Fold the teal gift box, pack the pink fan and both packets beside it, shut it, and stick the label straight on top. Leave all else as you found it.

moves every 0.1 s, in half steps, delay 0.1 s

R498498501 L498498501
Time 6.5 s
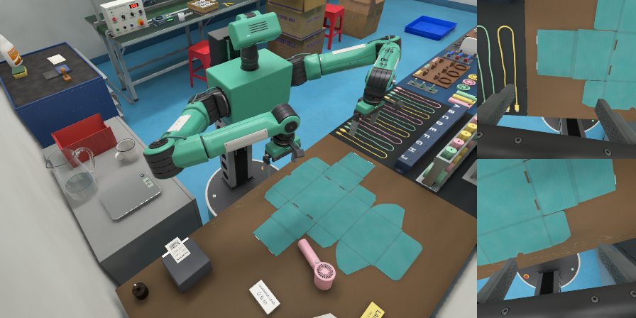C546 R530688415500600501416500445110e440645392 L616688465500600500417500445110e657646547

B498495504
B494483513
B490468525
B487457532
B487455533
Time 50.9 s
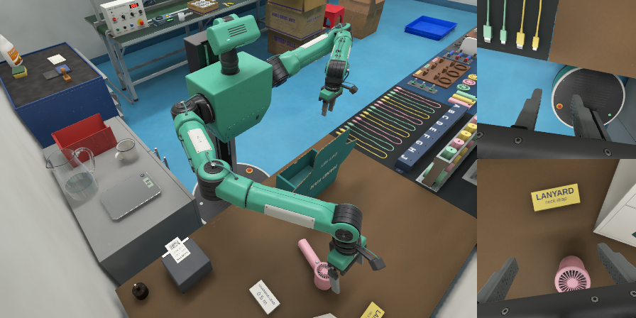C546 R571710329518596479425500434109e476660381 L594704514501600499425500434040e623652602

B539488504
B544486504
B542487504
B534490503
B522493502
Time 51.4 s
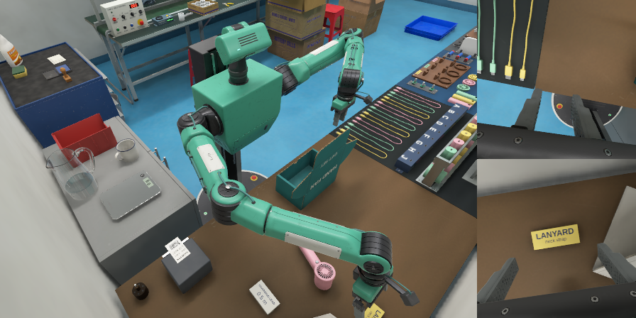C546 R583711309518596480426500433109e486660363 L604704494500600500426500433040e630652585

hold
hold
hold
hold
hold
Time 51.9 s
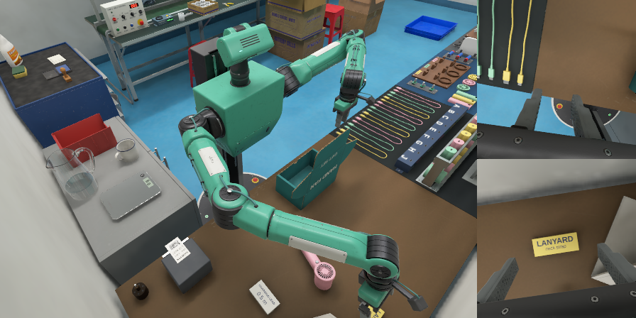C546 R584709307519596479426500432109e488659358 L604704493501600499426500433040e631652581

hold
hold
hold
hold
hold
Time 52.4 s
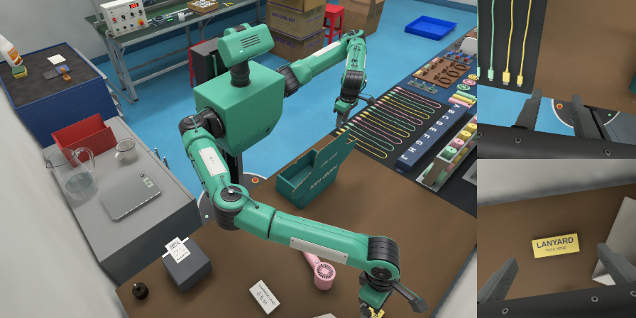C546 R584710307519596479426500432109e488660358 L605704492501600500426500433040e632652581

R500534503
R501568504
R501586504500502500500
R502580503
R501568504
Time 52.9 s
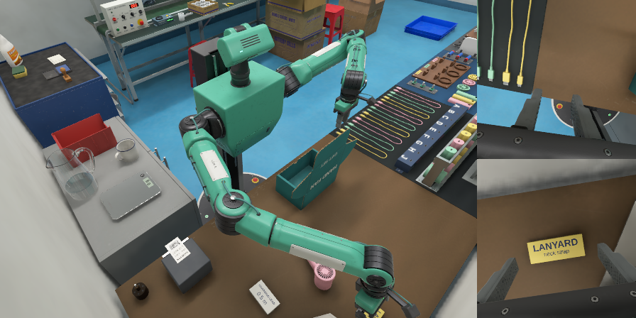C546 R585724308518596479426500433109e489665357 L605704492501600500426500433040e632652581

R500552503
R498536501
R498524501
R498510501
hold
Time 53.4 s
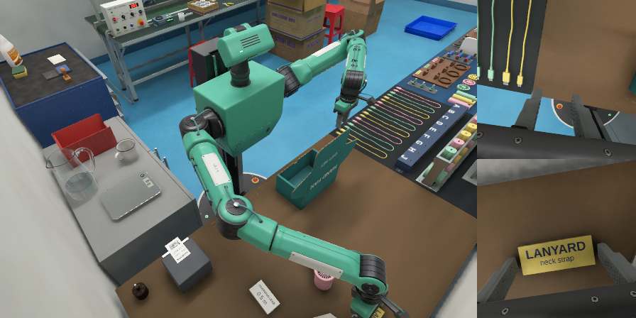C546 R585736308518596479426500433109e490672357 L605704492501600500426500433040e632652581

hold
R496498501500500500485
hold
hold
R498498501
hold
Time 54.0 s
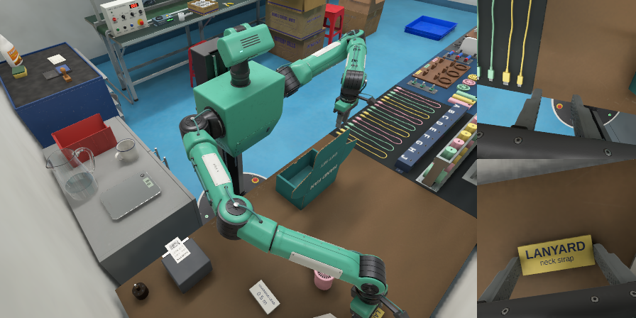C546 R585736308518596479426500433098e490672357 L605704492501600500426500433040e632652581

R498498501500500500495
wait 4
R496498501
hold
hold
hold
R497454500
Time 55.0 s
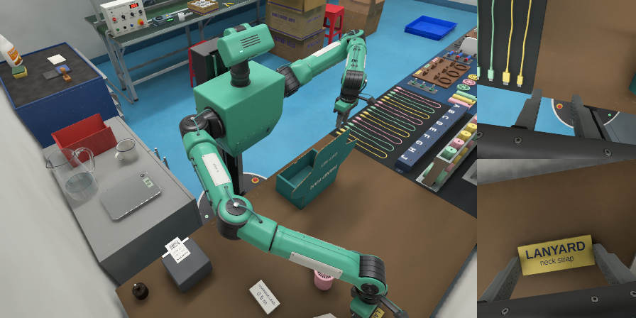C546 R585736308518596479426500433098e489672357 L605704492501600500426500433040e632652581

R497410502
R495388503
R491398508
R479414519
R464432535
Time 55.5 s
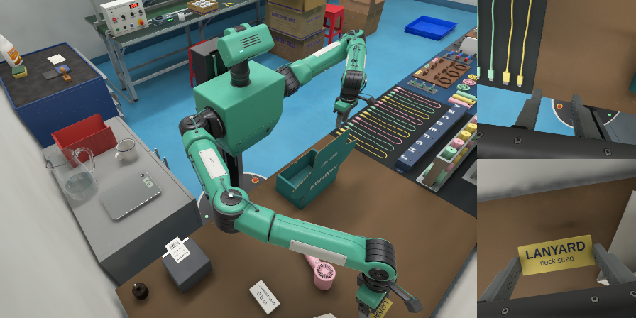C546 R584714309518596479426500433098e488662357 L605704492501600500426500433040e632652581

R440456557502500499500
R422476574
R411490586e397486482
R406496592e397484489
R405496595e401492494
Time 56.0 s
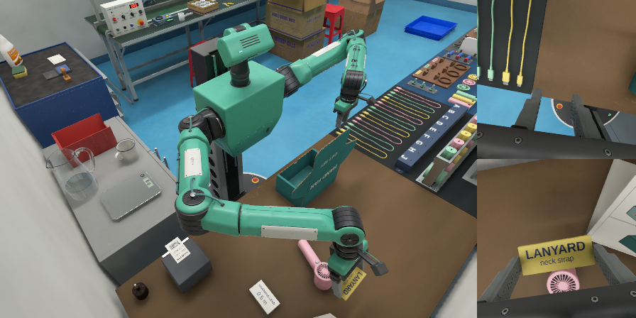C546 R566705326519596479426500433098e466655353 L605704492500600500426500433040e632652581

R404498596e408500498
R405498595e412500503
R403500595e417502507
R404498593e419502510
R405498595e423504512
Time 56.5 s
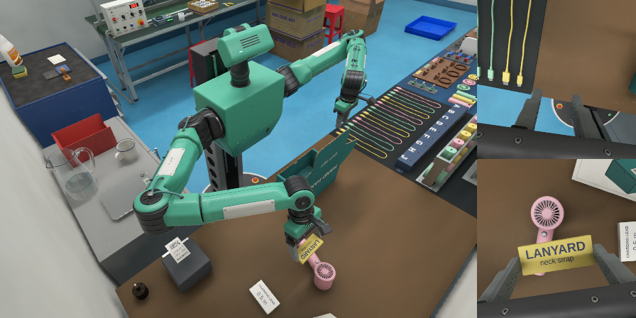C546 R541704351519596479426500433098e440654353 L605704492500600500426500433040e632652581

R405498595e425504515
R405498595e428502519
R417498594
R433498593
R460500589
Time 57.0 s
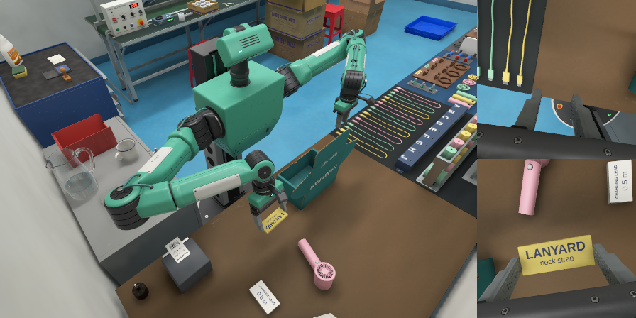C546 R518703375519596479426500433098e420654357 L605704492501600500426500433040e632652580

R485500586
R517502583
R544502581e601462481
R571504577e635458484
R591504575e655462492
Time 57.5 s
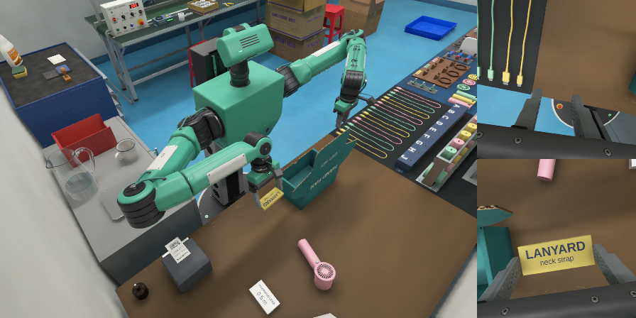C546 R521703397518596479425500433098e431649355 L605704492501600500426500433040e632652580

R603506575e664470505
R606506572e659476518
R608504571e653482530
R608504571
R608504571500500497500
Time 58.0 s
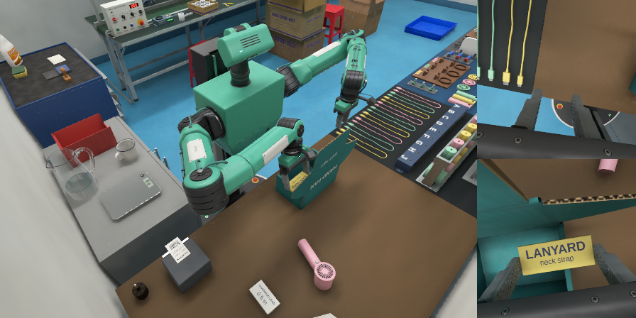C546 R549705416517596479425499433098e473641358 L605704492501600500426500433040e632652580

R602504566
R563502541
R522498514
hold
hold
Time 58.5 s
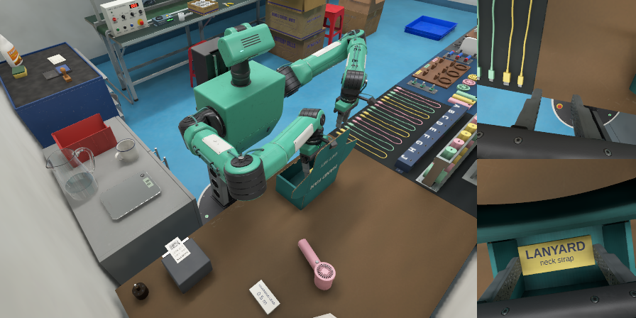C546 R566706428518596480425500433098e498641367 L605704492501600500426500433040e632652580

hold
hold
hold
R499500498
hold
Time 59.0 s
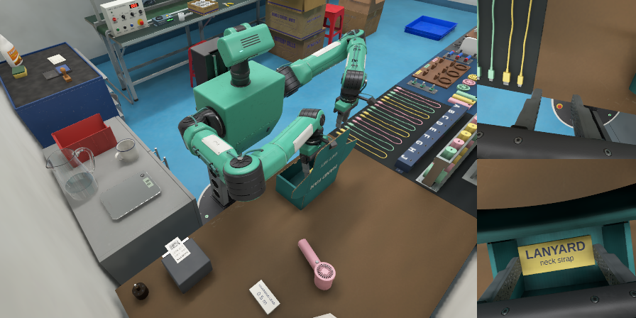C546 R566706428518596480426500433098e498641367 L605704492500600500426500433040e632652580

hold
hold
R496528501
R496560501500502500500e513528498
R497576500e515534497
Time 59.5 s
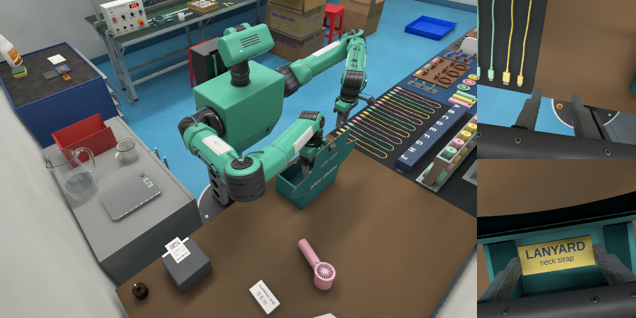C546 R566710427518596479425500434098e498642367 L605704492501600500426500433040e632652580

R497574500
R496572501
R494568499499502498500
R494554499
R497536500
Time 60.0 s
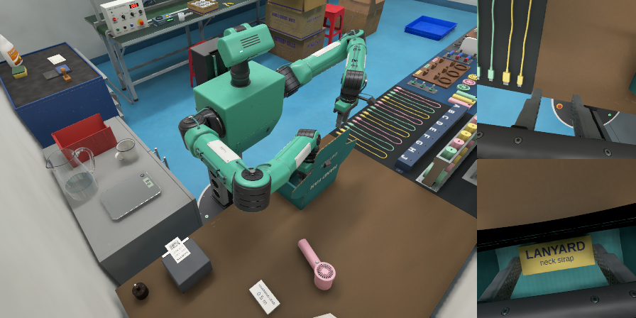C546 R566730427518596479424500435098e502652366 L605704492501600500426500433040e632652580

R497522500
R498516501500500500512
R498508501
hold
R497500500
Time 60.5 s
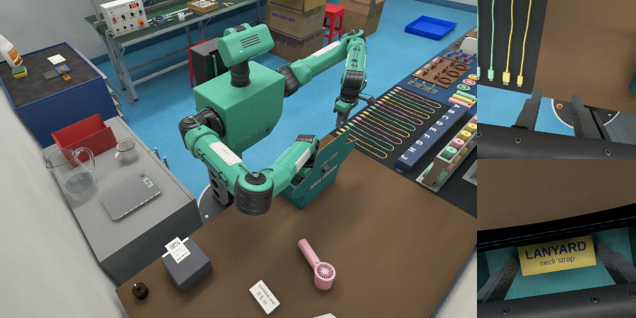C546 R566735427518596479424500435110e503656366 L605704492501600500426500433040e632652580

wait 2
R497456500
R496412501
R492394499500502500500
R484404494500506500500
R468420486500512500500
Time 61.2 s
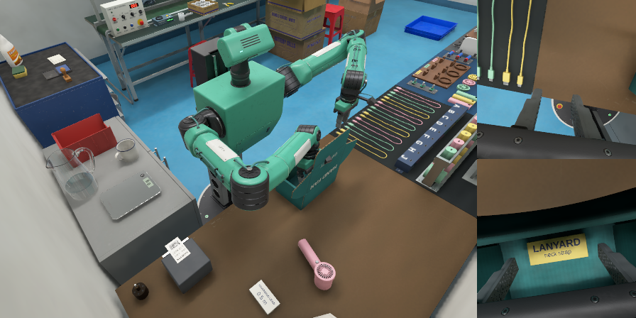C546 R565721427518596479424500435110e500648366 L605704492501600500426500433040e632652580

R450438477500518500500
R427458465500526500500e431468478
R409474456500534500500
R394486449500540500500
R388494444501542502500
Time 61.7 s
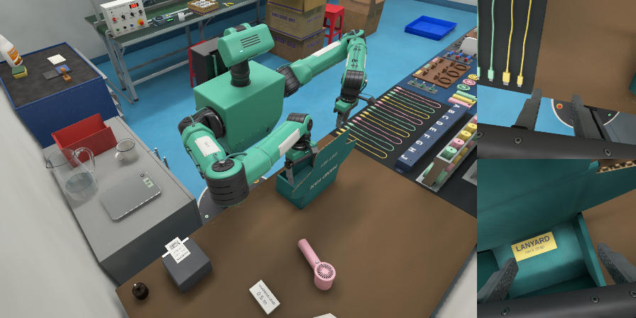C546 R550706420514596476413500451110e484639362 L605704492500600500426500433040e632652580

R386498441501544502500e382502475
R387500440500544500497
R398502437500544500500
R409504429500544500500
R426506418501544502500e388530500
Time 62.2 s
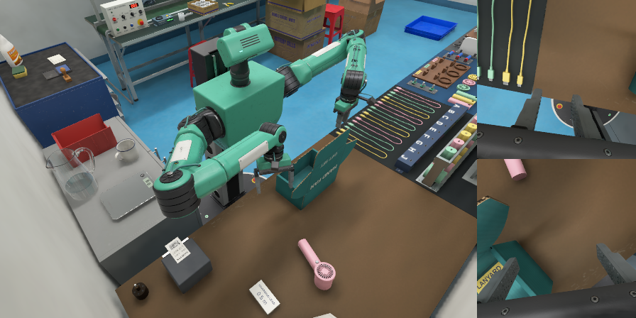C546 R522705404504596473401501488107e452641355 L605704492500600500426500433040e632652581

R442508409501544502500e399530505
R458512400498544501500e417530507
R471516391498544501500
R485516384500544500500
R493518378500542500500
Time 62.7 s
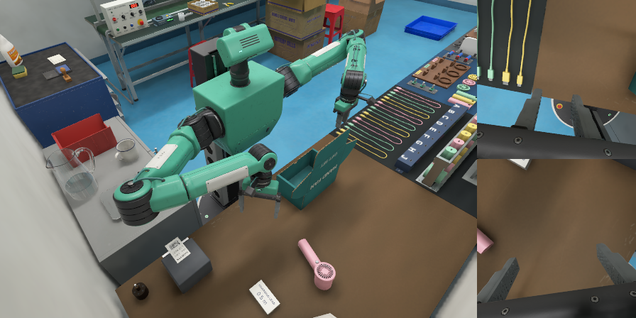C546 R508708379492596474404500528107e427649356 L605704492501600500426500433040e632652580

R496520376498542501500
R498520377497542500500
R498518377497542500500e509508496
R498518377497542500500e515504494
R499518376498544501500e528506491
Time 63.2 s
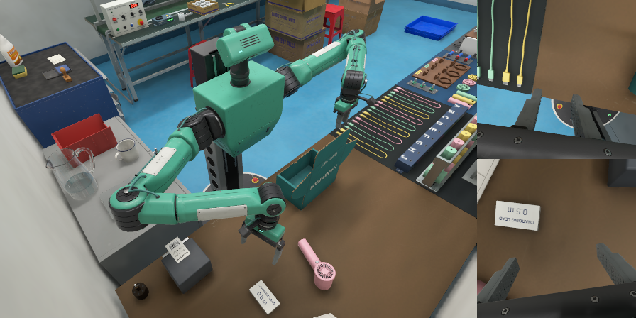C546 R507713347483596479422500563107e423655356 L605704492501600500426500433040e632652580

R501518385498540501500e534510489
R500512427497524500500e524504493
R499504474497508500500
R498498497
hold
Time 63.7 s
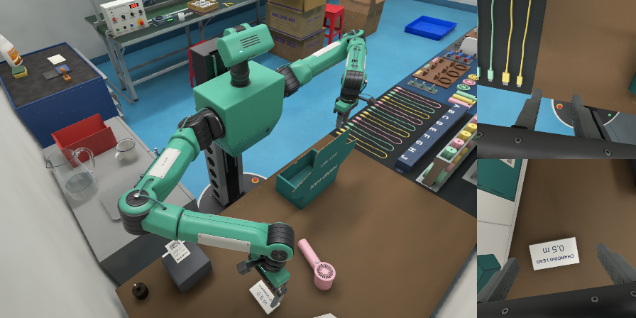C546 R507717324478596485442499581107e428656354 L605704492501600500426500433040e632652580

R502506499
R511536495
R519566492500498500500
R513574494
R503566498
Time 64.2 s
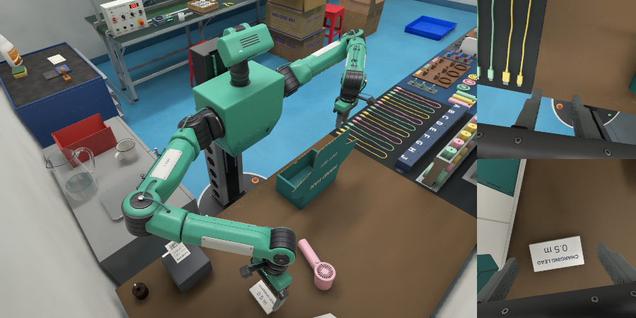C546 R509724323477596484441500581107e431658353 L605704492501600500426500433040e632652580

R498548501
R498530501
R498512501
hold
hold
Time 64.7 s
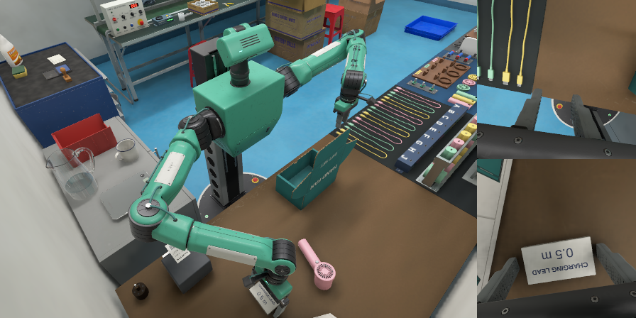C546 R510736323478596484441500581107e433663353 L605704492501600500426500433040e632652580

R498500501500498500478
hold
hold
hold
hold
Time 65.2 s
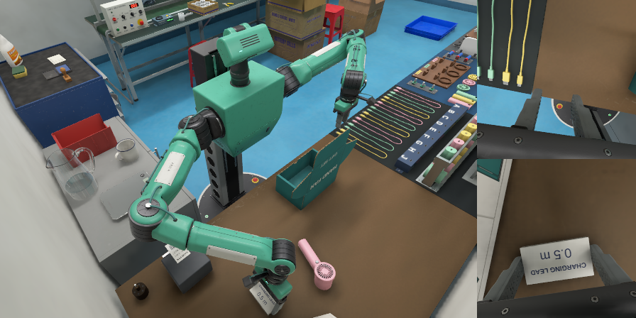C546 R510736323478596484440499580088e433663353 L605704492501600500426500433040e632652580

R500498500499500498495
hold
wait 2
R498454501
R498410504e496464505
R499390506e497456507
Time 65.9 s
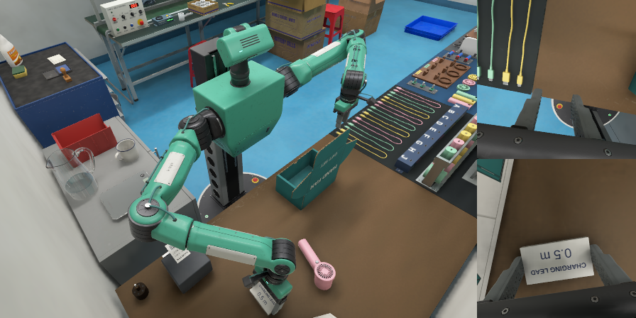C546 R510733323478596484440500580088e432662353 L605704492501600500426500433040e632652580

R498396511500498500500
R501412529501492502500
R504430551501482502500
R508456582500470500500
R511474607500462500500
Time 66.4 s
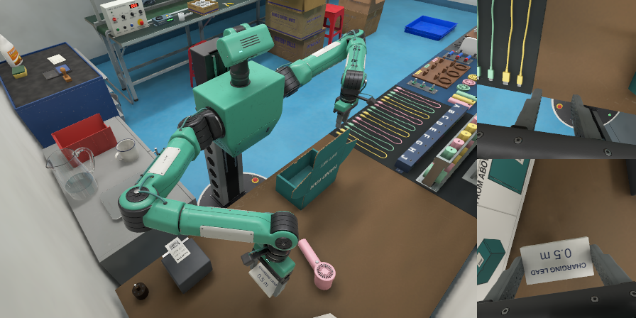C546 R510708329479596482435500576088e429653355 L605704492501600500426500433040e632652580

R512486623500458500500e498486504
R513492630501456502500e508484501
R513496635501454502500e519484499
R515496633501454502500e527482496
R515496633502452499500e540480499
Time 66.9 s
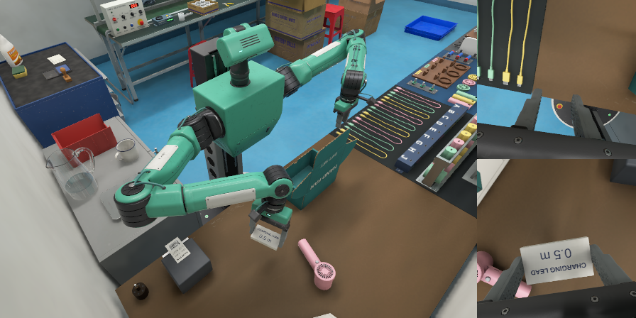C546 R514704360487596475411500546088e429649356 L605704492501600500426500433040e632652580

R518494631502452499500e555476498
R526496625503454500500e574472497
R536498619501454502500e592470499
R552500610501452502500e609474502
R567502600502452499500e619478510
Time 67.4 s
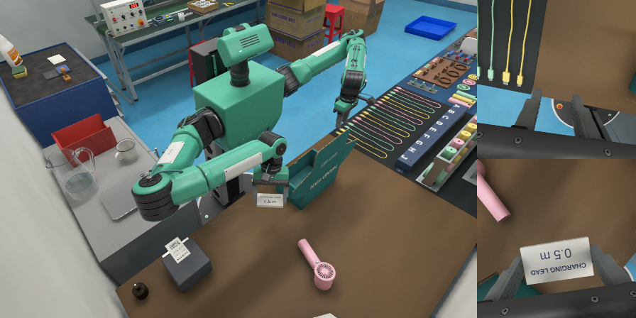C546 R520703394499596472400500504088e445642355 L605704492501600500426500433040e632652580

R586504589502452499500e627486514
R598506578502452499500e627494521
R610506570500452500500e627502529
R618508564500452500500e620508533
R624508562502450499500e611514537
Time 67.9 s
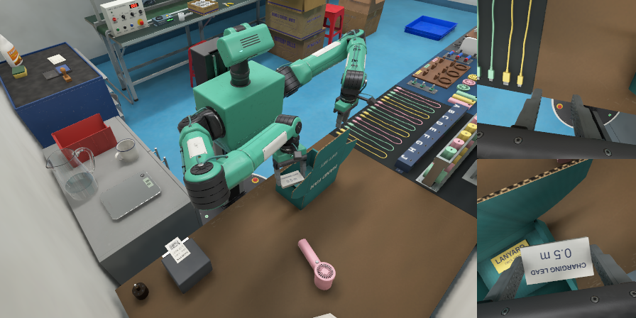C546 R543704416510596474408499461088e478638360 L605704492501600500426500433040e632652580

R615508557502454499500e596516536
R573504535500470497500
R526502513
hold
hold
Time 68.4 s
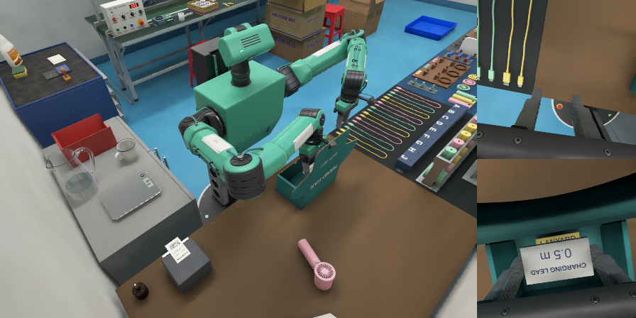C546 R566706427518596479424500435088e497640367 L605704492500600500426500433040e632652580

R500498500
hold
R498518501
R497554500
R497582500
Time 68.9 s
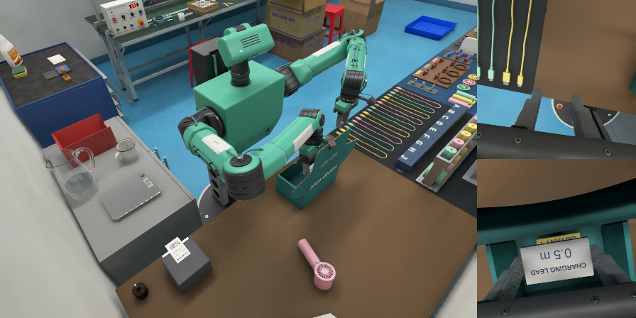C546 R566707427518596479424500435088e498641367 L605704492501600500426500433040e632652580

R497590500
R497580500
R497564500
R497544500
R498530501
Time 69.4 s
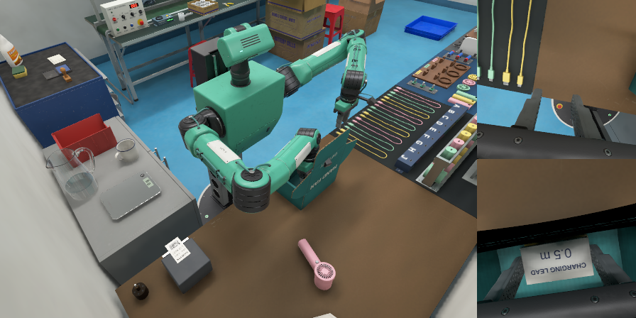C546 R566728427518596479424500435088e502653366 L605704492501600500426500433040e632652580

R498516501500500500514
R496506501
hold
hold
hold
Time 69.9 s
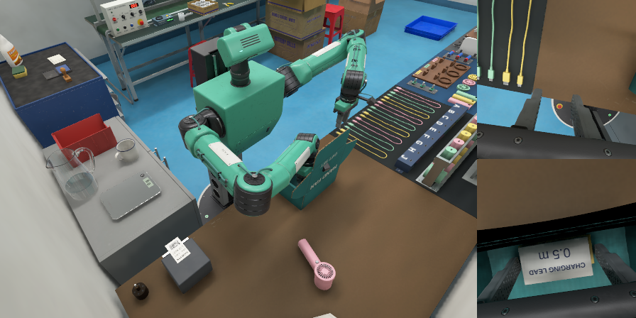C546 R566733427518596479424500435102e503656365 L605704492501600500426500433040e632652580

hold
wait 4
R496452501
R494408499e480442502
R488394496
R478408489501502502494
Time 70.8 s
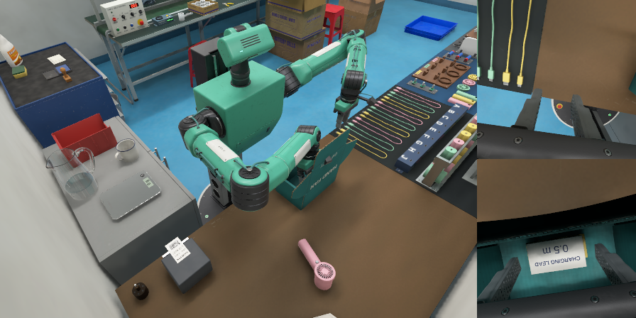C546 R565721427518596479424500435102e501650366 L605704492500600500426500433040e632652580

R460428477504504502500
R439446465504506502493
R417468451505508504500
R400482440505510504493
R390492433506512505500e364512463
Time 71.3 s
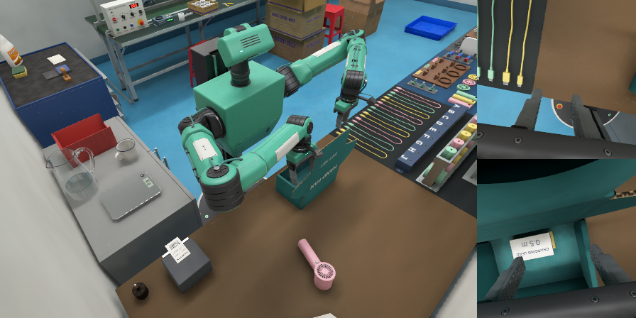C546 R550706418515597481421501438082e483642360 L605704492500600500426500433040e632652580

R387496432506512505492e356516471
R386500431506512505500e345522481
R389500431506512505494
R403498431506512505500
R422498430506510505496
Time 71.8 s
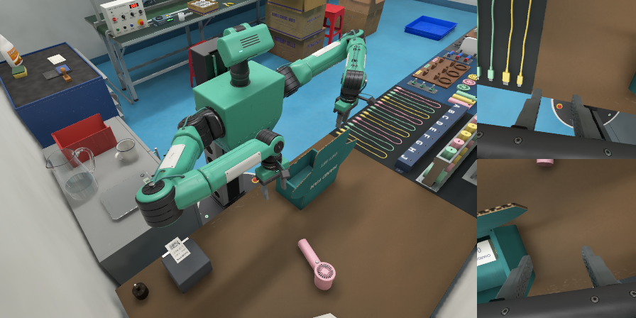C546 R522705399510598486415501447068e444647354 L605704492500600500426500433040e632652581

R451498427506510505500
R482498425506512505500
R516498425506512505500e496504501
R545500425506512505500
R572498425505512504500
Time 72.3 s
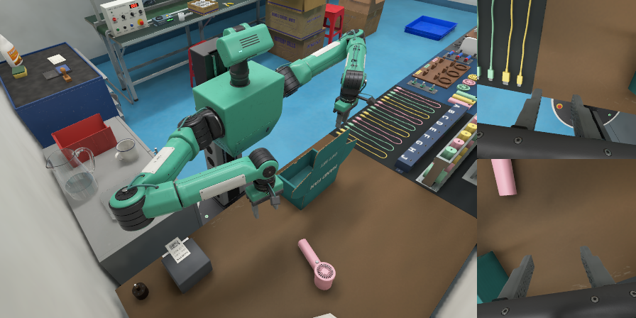C546 R516705379505600492410500456064e424654356 L605704492501600500426500433040e632652580

R590500423507510503497
R597508423506510501500e590496486
R597520425506512501500e592500489
R592534429504512502500e594514491
R583546437504510502500e586522494
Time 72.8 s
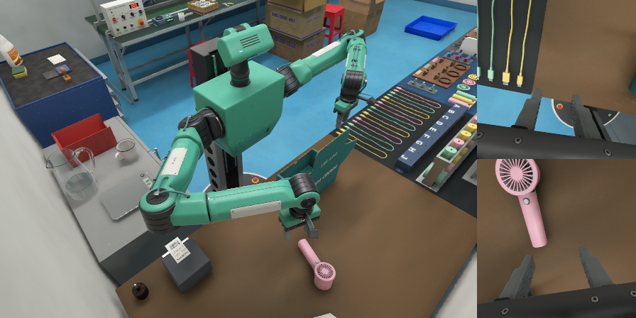C546 R540708359501600498406500466061e444653352 L605704492501600500426500433040e632652580

R551534462e552512498
R518512487e519508499
Re504504499
hold
hold
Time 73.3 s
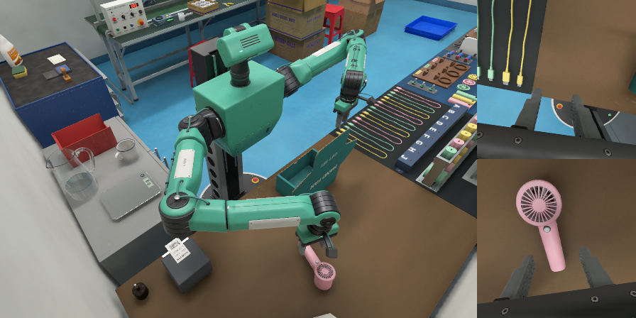C546 R549714353500600500405500469061e455656352 L605704492501600500426500433040e632652581

hold
hold
R501498502
hold
hold
hold
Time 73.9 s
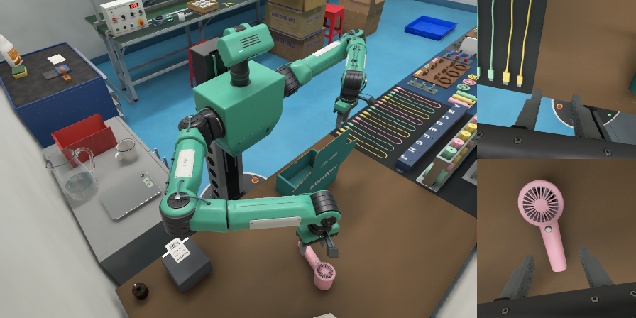C546 R550714353500600500405500469061e456656352 L605704492501600500426500433040e632652580

R507536495502498499500
R513570491502494499500
R510582490
R502570496
R497550500
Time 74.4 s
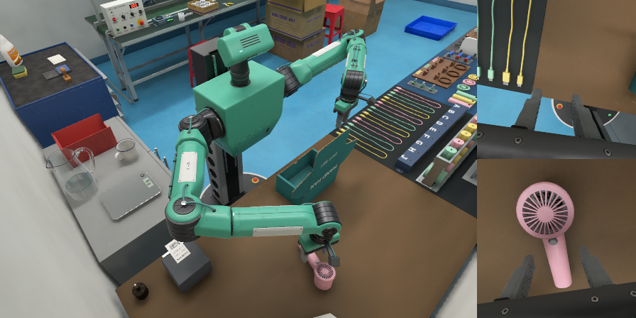C546 R552726351500600501406500466061e458662351 L605704492501600500426500433040e632652580

R497530502
R498512501
hold
hold
R498498501500500500484
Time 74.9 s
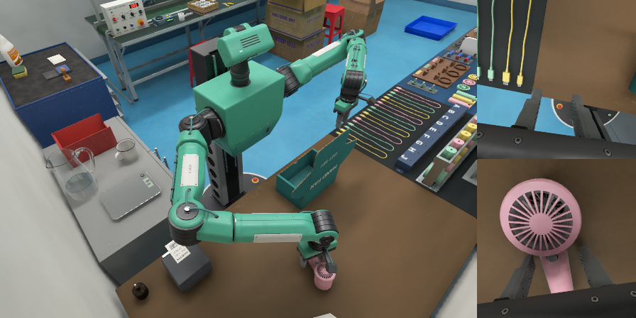C546 R552734351500600500406500466061e459666351 L605704492501600500426500433040e632652581

hold
hold
hold
R498498501500500500482
hold
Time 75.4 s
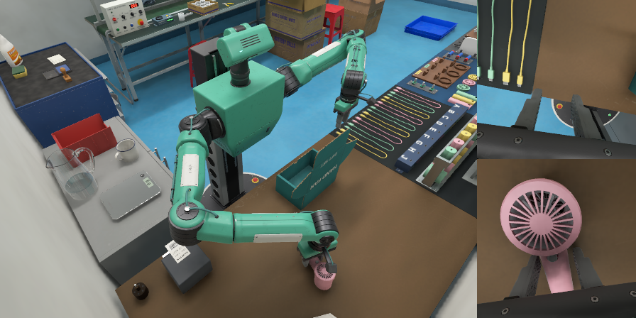C546 R552733351500600500406500466045e459666351 L605704492501600500426500433040e632652580

hold
hold
R497498500500500500495
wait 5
R497496502
hold
hold
R497498500
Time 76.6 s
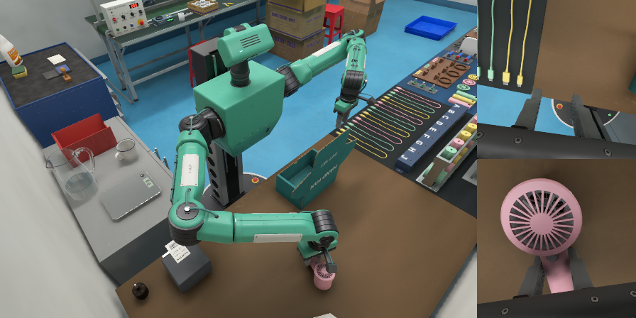C546 R552733351500600501406500466031e459666351 L605704492501600500426500433040e632652580

hold
R498492501e506490501
R497456502
R493420505
R485408510499504498500
R475418520500508500500
